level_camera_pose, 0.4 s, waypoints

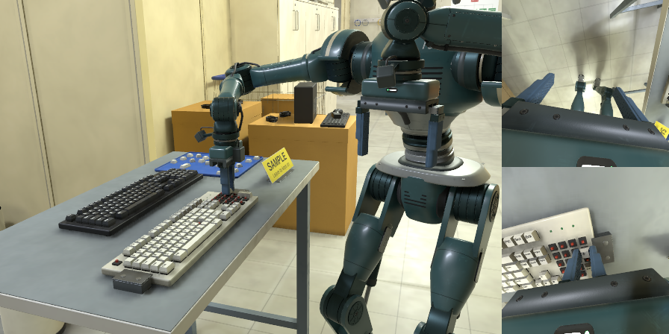R -71 380 1129, 0 100 0, 36 0 93, 17. L 233 191 725, 0 100 0, -72 0 70, 110. Base. Camera 419, -1 28 96, 100 3 0
R482595532500600500536500593017 L558548431500600500428500570110 B500500500

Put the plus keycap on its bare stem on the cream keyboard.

R482595532500600500536500593032
